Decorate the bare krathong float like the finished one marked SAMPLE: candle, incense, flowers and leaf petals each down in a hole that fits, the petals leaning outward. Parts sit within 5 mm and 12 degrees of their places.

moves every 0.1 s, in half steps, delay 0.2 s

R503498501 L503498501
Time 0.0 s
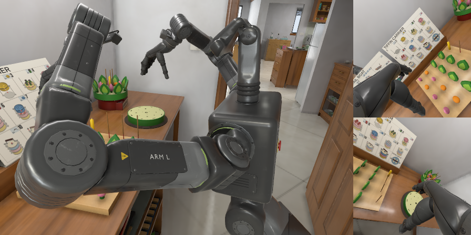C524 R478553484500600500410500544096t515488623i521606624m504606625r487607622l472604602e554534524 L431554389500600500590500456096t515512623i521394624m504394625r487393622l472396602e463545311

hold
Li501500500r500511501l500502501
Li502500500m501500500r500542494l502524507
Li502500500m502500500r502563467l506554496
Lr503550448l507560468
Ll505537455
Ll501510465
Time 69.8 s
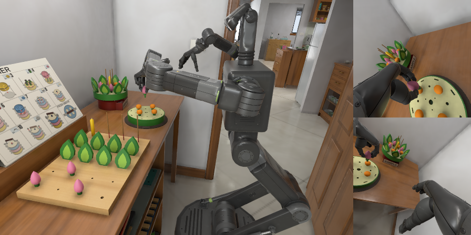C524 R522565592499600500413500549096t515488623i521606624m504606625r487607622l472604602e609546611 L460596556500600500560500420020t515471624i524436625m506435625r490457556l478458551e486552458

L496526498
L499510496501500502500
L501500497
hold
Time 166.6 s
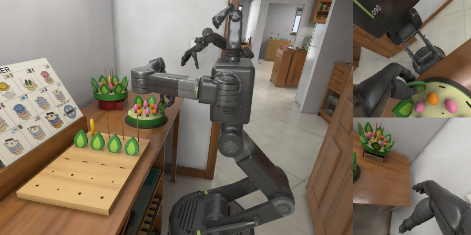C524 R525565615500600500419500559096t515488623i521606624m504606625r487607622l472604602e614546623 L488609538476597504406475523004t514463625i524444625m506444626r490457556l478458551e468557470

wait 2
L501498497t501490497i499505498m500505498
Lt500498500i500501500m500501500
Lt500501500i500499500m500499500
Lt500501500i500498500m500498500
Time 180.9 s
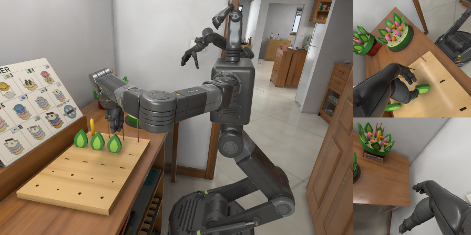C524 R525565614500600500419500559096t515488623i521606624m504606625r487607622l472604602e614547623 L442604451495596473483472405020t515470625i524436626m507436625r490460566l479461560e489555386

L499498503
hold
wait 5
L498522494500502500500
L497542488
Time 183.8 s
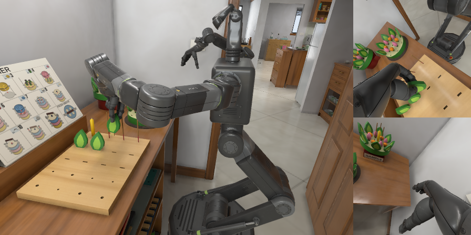C524 R525565614500600500419499559096t515488623i521606624m504606625r487607622l472604602e614547623 L442586451486596477452473417004t515462624i523443625m506443625r490459557l479460552e485550390

L533430560499574498500
L540462579501574497500e459472565
L544500588499574498500r500498499l500499499e463474563
L545526590499574498500e467484565
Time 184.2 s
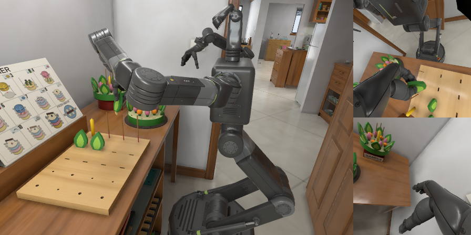C524 R525565614500600500419500559096t515488623i521606624m504606625r487607622l472604602e614546623 L449571464476596488414473457004t515462624i523444625m506443625r490459557l478459551e478543401

L546542587499574498500e468490567
L545544586501574497500e469490573
L545546586501574497500e471492579
L544546588502574499500e474484584
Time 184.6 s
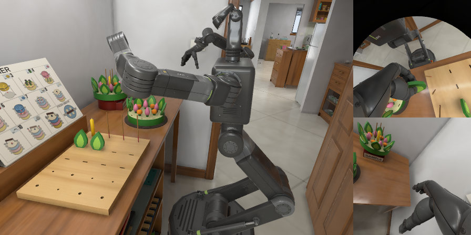C524 R525565615500600500419500559096t515488623i521606624m504606625r487607622l472604602e615546623 L457578481474596499404474499004t515462624i523444625m506443625r490457556l478458551e471539415

L543546587500572500500e479490591
L542544585500572500500e483490598
L543546587499574498500e489490603
L543546587499572498500e493502605
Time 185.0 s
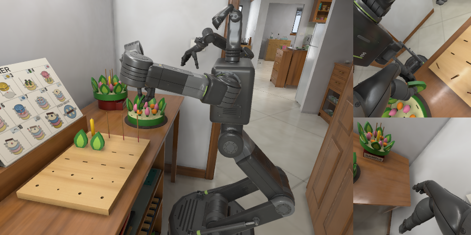C524 R525565615500600500419500559096t515488623i521606624m504606625r487607622l472604602e614547623 L467589501478597512419475552004t515462624i523444625m506443625r490457556l478458551e467537434

L544550588500560500500e496518606
L541554583502546499500e499530597
L528550561502526499500e503524573
L515540533
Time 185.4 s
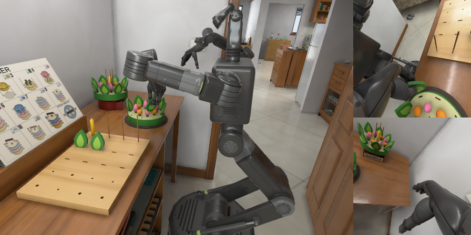C524 R525565615500600500419500559096t515488623i521606624m504606625r487607622l472604602e614547623 L476599519485597519444476579004t515462624i523444625m506443625r490457556l478458551e466540454

L506522508501502502500
hold
hold
hold
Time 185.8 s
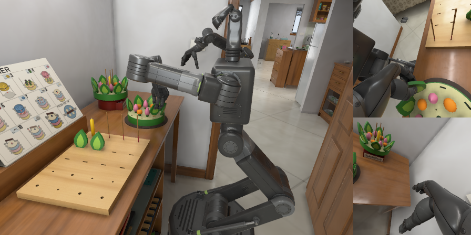C524 R525565614500600500419500559096t515488623i521606624m504606625r487607622l472604602e614547624 L477604521485597520446475581004t515462624i523444625m506443625r490457556l478458551e466542459

hold
hold
hold
hold
hold
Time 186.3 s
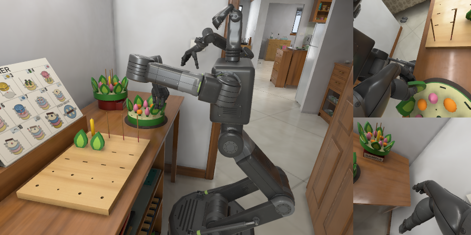C524 R525565615500600500419500559096t515488623i521606624m504606625r487607622l472604602e614547623 L477604521485597520446475581004t515462624i523444625m506443625r490457556l478458551e466542459

hold
L501500497
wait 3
L499500498502496499500
L499502498502490499500
L497506499501488497500
L499506498
L499506498500498500500
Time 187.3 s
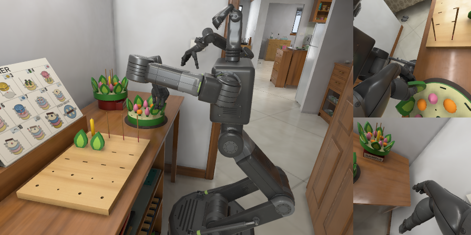C524 R525565615500600500419500559096t515488623i521606624m504606625r487607622l472604602e614547623 L477604521484597520443475578004t515462624i523444625m506442625r490457556l478458551e466543459

L499506498
L499506498
L501508497i499509497m500507496
L501510497
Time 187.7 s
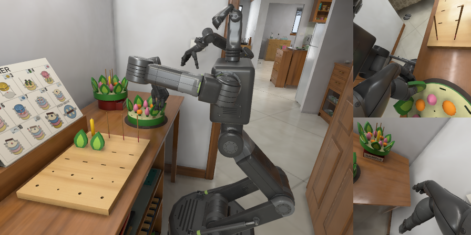C524 R525565615500600500419500559096t515488623i521606624m504606625r487607622l472604602e614547623 L477606522484597519441475577004t515462624i523444625m506443625r490457556l478458551e466544459

L499510498
L499510498
L499510498
L501510497
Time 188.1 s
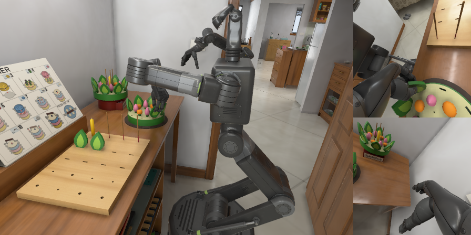C524 R525565615500600500419500559096t515488623i521606624m504606625r487607622l472604602e614547623 L477608522484597519441475577004t515462624i524444625m506443624r490457556l478458551e466545459

hold
hold
hold
Lt501491497i499505498m500505498
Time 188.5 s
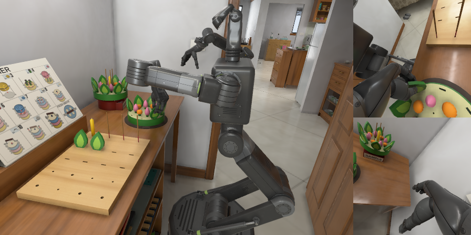C524 R525565615500600500419500559096t515488623i521606624m504606625r487607622l472604602e614547623 L477609521484597519441475577004t515462624i524444625m506443624r490457556l478458551e466546459

Lt500498500i500501500m500501500
Lt500501500i500499500m500499500
Lt500501500i500498500m500498500
Lt500501500i500498500m500498500
Lt500502500i500497500m500498500
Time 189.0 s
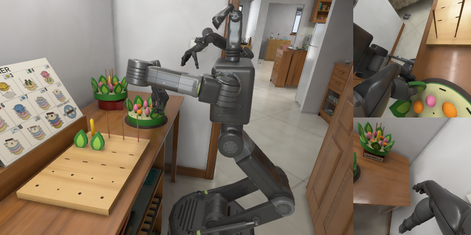C524 R525565615500600500419500559096t515488623i521606624m504606625r487607622l472604602e614547623 L477609521484597519441475577007t515464625i524443626m507441625r490457556l478458551e466546459

Lt500505500i500495500m500496500r500501502l500501501
L501492497m500497500r500503503l501503503
L504468492i499498500m500499500r500501505l501503505
L503442483500496500500i499499500m500499501r500501504e504464488
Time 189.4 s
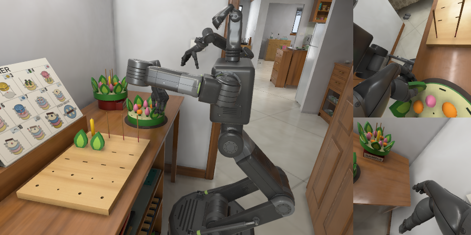C524 R525565615500600500419500559096t515488623i521606624m504606625r487607622l472604602e614547623 L477609521484597519441475577016t514468625i524438626m507437625r490458558l478459552e466546459

L481432457500480500500t501502500i500498500l500500505e501460451
L455434432500460500500m500499500r500500502e500466423
L438452421500440500500i500499500r500500502e500482406
L438470424502428499500r500500502l501500502e504490411
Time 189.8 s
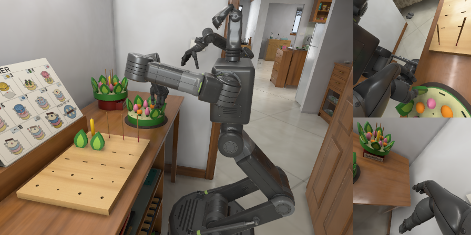C524 R525565615500600500419500559096t515488623i521606624m504606625r487607622l472604602e614547624 L472596512481597516428475565020t515471625i524436626m507436625r490459562l478461558e466539450

L438480428500422500500r500500502e507496413
L438484428500422500500r500500502e511498418
L437484431501424502500r500500502e514496423
L436484429501424502500e518496426
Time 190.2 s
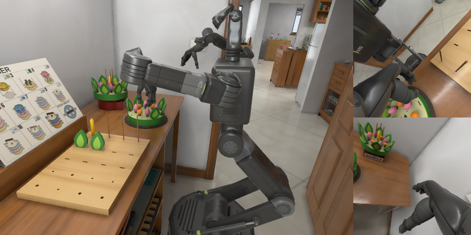C524 R525565614500600500419500559096t515488623i521606624m504606625r487607622l472604602e614547623 L461592499476597506407475526020t515471625i524436626m507436625r490459565l479461560e467538432

L439486430501424502500e519498435
L436486429500422500500e522500435
L435486428498422501500e522500442
L436486429499424503500e521502448
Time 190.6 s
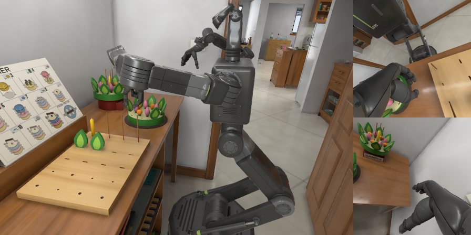C524 R525565614500600500419500559096t515488623i521606624m504606625r487607622l472604602e615546623 L446589483476597491409474468020t515471625i524436626m507436625r490459566l479461560e471538418

L436488429499424503500e521500452
L435492428501424502500e522502454
L438506428501424502500e520506458
L440524432498424501500e521508462
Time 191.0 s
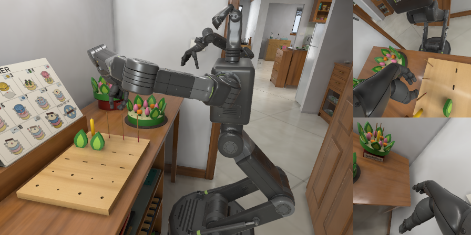C524 R525565614499600500419500559096t515488623i521606624m504606625r487607622l472604602e614547623 L433587468483596480439474426020t515471625i524436626m507436625r490459566l479461560e475538408

L449550438498430501500
L457572447498440501500
L475572462501462502500
L488558479501482502500
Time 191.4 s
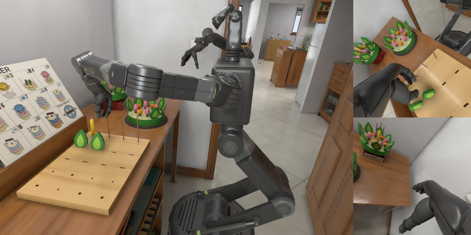C524 R525565614500600500419500559096t515488623i521606624m504606625r487607622l472604602e614547623 L425596457493596474475473407020t515471625i524436626m507436625r490459566l479461560e478542401

L498530494
hold
L500500500
hold
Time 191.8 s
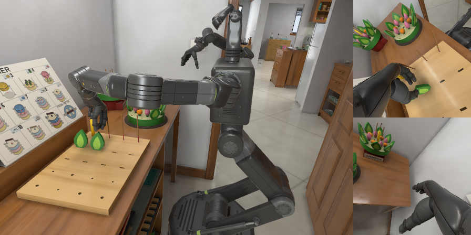C524 R525565614500600500419500559096t515488623i521606624m504606625r487607622l472604602e614547623 L423604455495596473482473405020t515471625i524436626m507436625r490459566l479461560e479545399

hold
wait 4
L499518496
L498538489
L497550485497498499500
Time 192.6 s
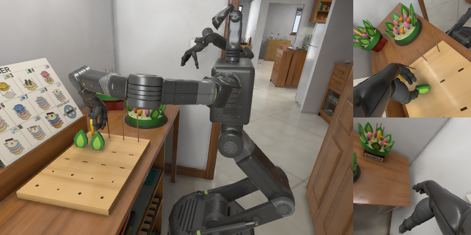C524 R525565614500600500419500559096t515488623i521606624m504606625r487607622l472604602e614547623 L423605455494596474482473405020t515471625i524436626m507436625r490459566l479461560e479546399

L496544486t500497500i500504500m500503500e497508502
L499530491t500494500i500506500m500505500e498504501
L501510497i500506500
Lt500495500i500506500m500505500
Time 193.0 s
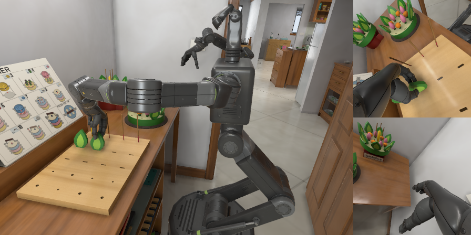C524 R525565614500600500419500559096t515488623i521606624m504606625r487607622l472604602e614547623 L423614452495596472483472406012t515467625i524440626m507440625r490459566l479461560e479548399

Lt500495500i500506500m500505500
Lt500495500i500507500m500505500
Lt500497499i499503499m499501499
Lt500491497i499504498m499503498r500500499l500500499
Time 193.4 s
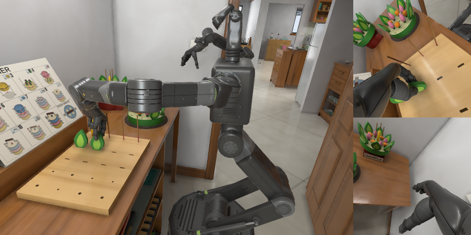C524 R525565614500600500419500559096t515488623i521606624m504606625r487607622l472604602e614547623 L423614452495596472483472406006t515465625i524445627m507443626r490459566l479461560e479549398

Lt501485494i498506496m499505497r500500497l500500497
Lt502484494i498507497m500506497l501500497
L500494500r500500497
L500466500t502486495r500500497l501499497
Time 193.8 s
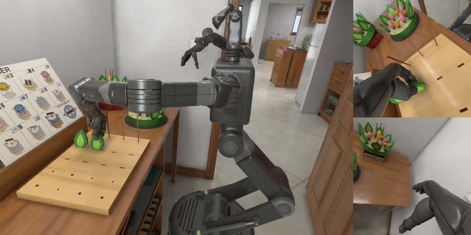C524 R525565614500600500419500559096t515488623i521606624m504606625r487607622l472604602e614547623 L423614452495596472483472406004t515463624i524444626m506443625r490459563l479461557e479549398

L500432500500496500500i499509497
L499396503502478499500r500500497l500500498
L500374507502456499500r500500497l500500498e517446493
L500368514500436500500e520440494
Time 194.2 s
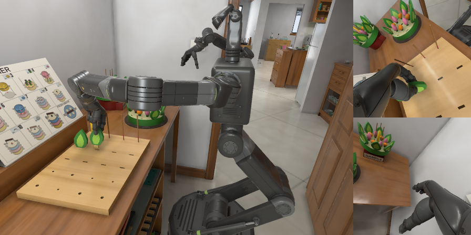C524 R525565614500600500419500559096t515488623i521606624m504606625r487607622l472604602e614547623 L423603452497596472488472405004t515463624i524445626m507443625r490459560l479460555e480545398

L503376522500426500500i498508497m499507497r500499498l500499498e519438499
L508390541502420499500
L510404558502418499500
L515444584502420499500r499499499l500499499
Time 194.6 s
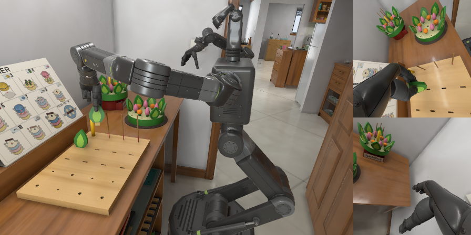C524 R525565614500600500419500559096t515488623i521606624m504606625r487607622l472604602e615546623 L424578457509596475534473410004t515463624i525445626m506443625r490459557l479459552e483533397

L519486600500418500500e492450546
L522522605500420500500e487454557
L522536605501420502500e482458567
L521544604503420501500e480462578
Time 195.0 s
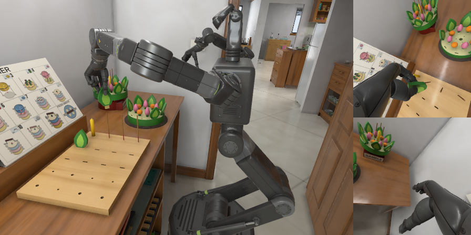C524 R525565614500600500419500559096t515488623i521606624m504606625r487607622l472604602e614547623 L428573476521596483576473441004t515463624i525445626m506443625r490458557l478458551e482523406

L522546603503418501500r500499499e479460598
L524548604503416501500
L524546604501418502500
L522548603501418502500
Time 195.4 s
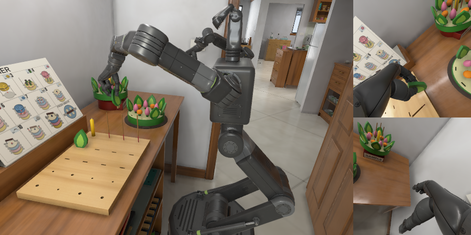C524 R525565614500600500419500559096t515488623i521606624m504606625r487607622l472604602e614547623 L433582498526596498596474491004t515463624i525445626m506443625r490457556l478458551e478515425

L523550600501420502500
L523558600501430502500e474550623
L524566594501444502500e474568613
L517564565501466502500
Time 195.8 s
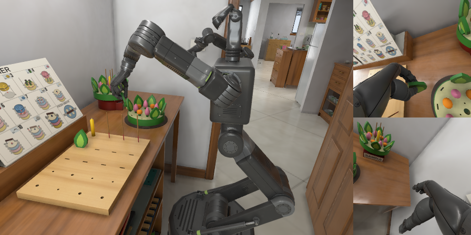C524 R525565615499600500419500559096t515488623i521606624m504606625r487607622l472604602e614547623 L438592519522597511588475541004t515463624i525445626m506443625r490457556l478458551e474518451

L508550533501484502500
L503528508
hold
hold
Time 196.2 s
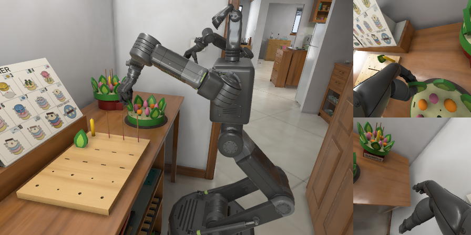C524 R525565615500600500419500559096t515488623i521606624m504606625r487607622l472604602e614547624 L440603529520597515580475555004t515463624i525445626m506443625r490457556l478458551e472527462

L499498498
hold
hold
hold
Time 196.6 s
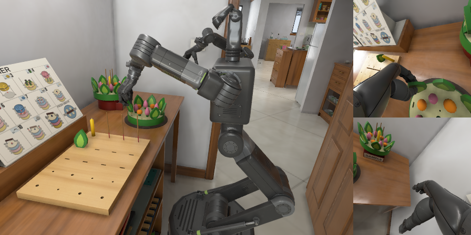C524 R525565615500600500419500559096t515488623i521606624m504606625r487607622l472604602e614547623 L440603529519597515580475555004t515463624i525445626m506443625r490457556l478458551e471527462

hold
Lt503486495i497509496
hold
hold
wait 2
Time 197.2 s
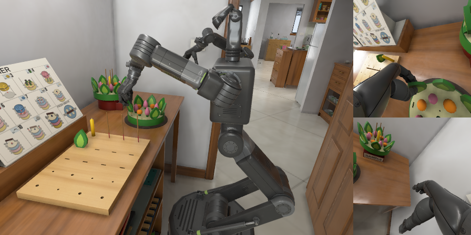C524 R525565615500600500419500559096t515488623i521606624m504606625r487607622l472604602e614547623 L440603529520597515580475554004t515463624i524445625m506444625r490457556l478458551e471527462

hold
L501502497498498497500
L499506496494494492500
L499508498494494492500
L499506498
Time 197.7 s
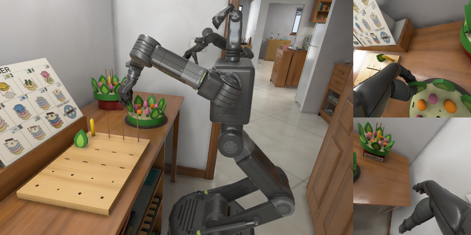C524 R525565615500600500419500559096t515488623i521606624m504606625r487607622l472604602e614547623 L440604528522597514579474556004t515463624i523445625m506444625r490457556l478458551e471528463

L499504498
L501504497
L501506497
L501508497
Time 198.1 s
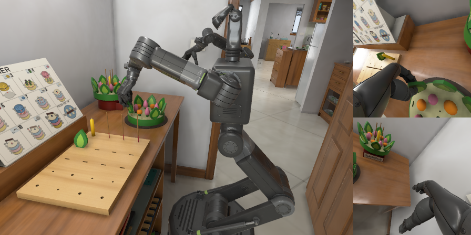C524 R525565615500600500419500559096t515488623i521606624m504606625r487607622l472604602e614547623 L440605529523596513577474558004t515463624i523445625m506444625r490457556l478458551e471529464

L501510497
L502512499
L502512499
L501510497
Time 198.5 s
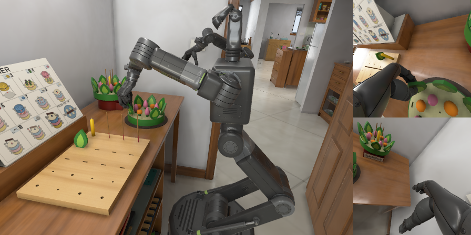C524 R525565615500600500419500559096t515488623i521606624m504606625r487607622l472604602e614547623 L440608529523596513577474558004t515463624i523445625m506444625r490457556l478458551e471530464

L499508498
L499504498
hold
hold
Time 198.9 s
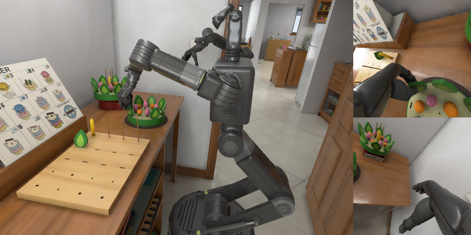C524 R525565615500600500419500559096t515488623i521606624m504606625r487607622l472604602e614547623 L440610529523596513577474558004t515463624i523445625m506444625r490457556l478458551e470531465

Lt501491497i499505498m500504498
L501498497t500498500i500501500m500501500
Lt500501500i500499500m500499500
Lt500501500i500499500m500498500
Lt500502500i500498500m500498500
Lt500502500i500498500m500497500
Lt500504500i500494500m500496500r500501502l500501502
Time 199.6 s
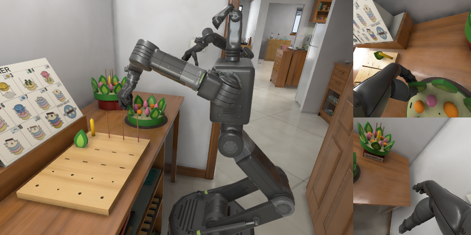C524 R525565615500600500419500559096t515488623i521606624m504606625r487607622l472604602e614547623 L440609529523596513577474558008t515465625i524443626m507442625r490457556l478458551e470531465

L498492497r500503503l500501504
L493468493m500498500r500502506l500501503
L483444482500504500500m500498500r500501504l501501505
L471444452502524499500t500501500i500498500m500498500
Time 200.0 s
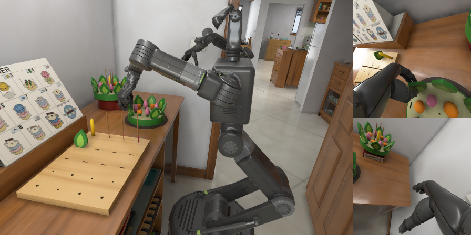C524 R525565615500600500419500559096t515488623i521606624m504606625r487607622l472604602e614547623 L439607528523596513577474558017t515469625i524437626m507438625r490460560l478460554e471530464

L459460424502548499500r500500502l501501503
L456476412502566499500t500501500r500500502l500500502
L461486420500576500500r500500502
L466492431500578500500r500500502l500500501
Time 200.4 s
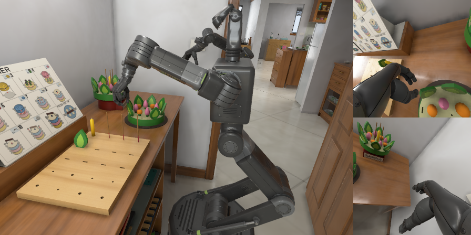C524 R525565614499600500419500559096t515488623i521606624m504606625r487607622l472604602e614547624 L432599516527596506590473534019t515470625i524436626m507436625r490460563l479461558e469527448

L469492434500578500500r500500502e505512410
L469494434502578499500e507518416
L468492430502578499500e509524420
L467494428502578499500e507534428
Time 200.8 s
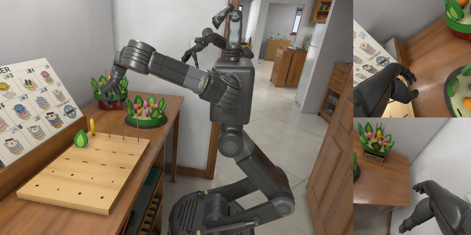C524 R525565615500600500419500559096t515488623i521606624m504606625r487607622l472604602e615546623 L426598504527596494596473489020t515470625i524435626m507436625r490460565l478461559e470530430

L467492428502578499500e508536437
L468492430502578499500e507534450
L468494430500578500500e505532461
L471494431500578500500e502530474
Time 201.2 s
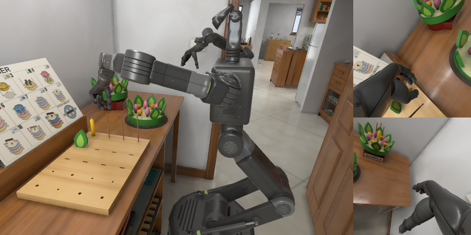C524 R525565614500600500419500559096t515488623i521606624m504606625r487607622l472604602e614547623 L420596489521596482576472441020t515470625i524435626m507436625r490460566l478461559e471537418

L470494429500580500500
L470500429502580499500
L469504427499578498500
L470516426499576498500
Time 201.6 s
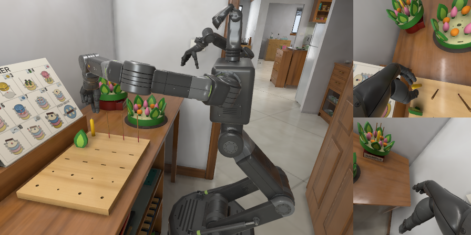C524 R525565614500600500419500559096t515488623i521606624m504606625r487607622l472604602e615546623 L412595474508596473529472408020t515470625i524435626m507436625r490460566l478461559e471543414

L471526428500570500500
L477540443500548500500
L486542464498524501500e494518509
L494528484498510501500e498506504
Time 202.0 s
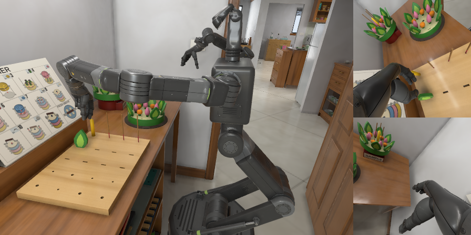C524 R525565614500600500419500559096t515488623i521606624m504606625r487607622l472604602e615546623 L406599461497596473488473405020t515470625i524435626m507436625r490460566l478461559e469549417

L498510494
L502498499500500500500
hold
hold
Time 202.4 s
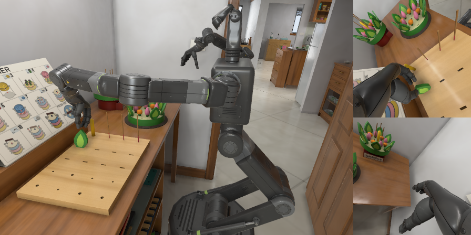C524 R525565614500600500419500559096t515488623i521606624m504606625r487607622l472604602e614547623 L405604458494596473482472406020t515470625i524435626m507436625r490460566l478461559e469550417

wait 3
L498520494
L498540489
L497552485
L497544485t500497500i500504500m500503500
